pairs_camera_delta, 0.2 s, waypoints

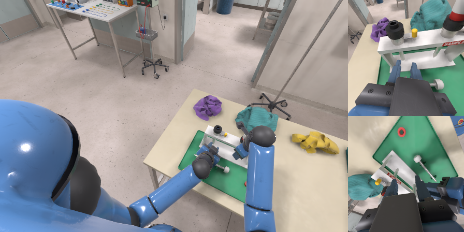R 301 167 757, 4 44 90, -86 47 -19, 48. L 198 158 848, 43 -21 88, 75 63 -21, 28. Base. Camera 867, 0 -64 -77

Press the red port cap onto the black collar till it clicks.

R: position x=+46 y=+84 z=+6 rotation rx=-5.4 ry=-6.2 rz=-11.5 | L: position x=-5 y=+10 z=-11 rotation rx=-4.3 ry=-0.6 rz=+17.6 | base forward=+0 left=+0 turn_left=+0.0
